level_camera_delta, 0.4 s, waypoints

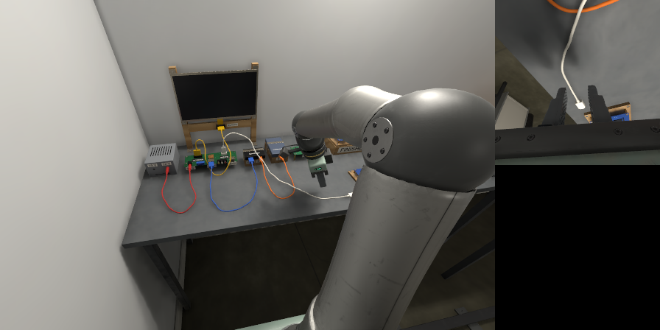R 249 469 482, 40 92 -1, 10 -4 99, 28. Base. Head -10 40. Camera 540, 0 64 77, 100 0 0

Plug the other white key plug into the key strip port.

R599505485500458458500 B500500500
